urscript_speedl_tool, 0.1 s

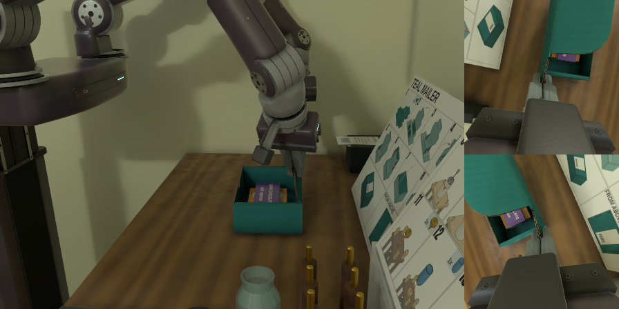R 106 271 736, 20 85 49, 93 0 -38, 6. L 147 269 1001, -4 85 -52, -99 4 13, 6. Base. Camera 1225, -1 31 95, 100 4 0

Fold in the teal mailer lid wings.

speedl(in_tool([0.010, -0.018, 0.000, -0.22, -0.02, 0.36]), a=5) # right
rq_move(255) # right
speedl(in_tool([0.003, 0.013, 0.005, 0.22, -0.01, -0.38]), a=5) # left
rq_move(255) # left
set_base([0.000, 0.000, 0.00])
